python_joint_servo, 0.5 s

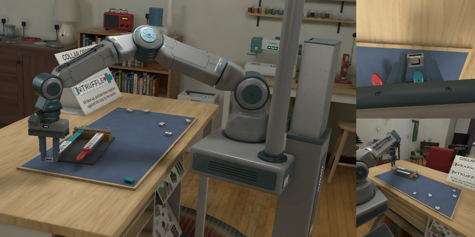R joints -20 67 48 66 -48 67 -42, 521 444 62, 0 -2 -100, 94 34 -1, 27. Torso joints 517. Camera -403 1466 601, 42 -86 -28, -89 -45 6
arm.servo_j([-0.354, 1.169, 0.837, 1.149, -0.835, 1.178, -0.735])
arm.gripper.move(0.027)
torso.move(0.517)

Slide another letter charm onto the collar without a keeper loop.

arm.servo_j([-0.306, 1.156, 0.831, 1.206, -0.839, 1.136, -0.748])
arm.gripper.move(0.017)
